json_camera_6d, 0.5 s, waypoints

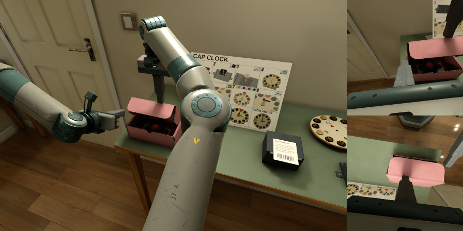R -49 -63 771, 4 75 66, -94 -19 28, 0. L -208 -10 795, 30 -16 94, 95 17 -27, 0. Base. Camera 644, -4 -76 -65
{"right": {"position": [-0.049, -0.063, 0.771], "rotation": [-0.339, 0.629, -0.699, -0.940, -0.192, 0.283], "gripper": 0.000}, "left": {"position": [-0.208, -0.010, 0.795], "rotation": [0.111, -0.973, -0.204, 0.948, 0.165, -0.272], "gripper": 0.000}, "base": [0.000, 0.000, 0.000]}

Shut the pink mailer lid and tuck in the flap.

{"right": {"position": [-0.057, -0.035, 0.768], "rotation": [-0.322, 0.777, -0.541, -0.940, -0.193, 0.282], "gripper": 0.000}, "left": {"position": [-0.208, -0.069, 0.827], "rotation": [0.274, -0.922, 0.275, 0.940, 0.196, -0.279], "gripper": 0.000}, "base": [0.000, 0.000, 0.000]}
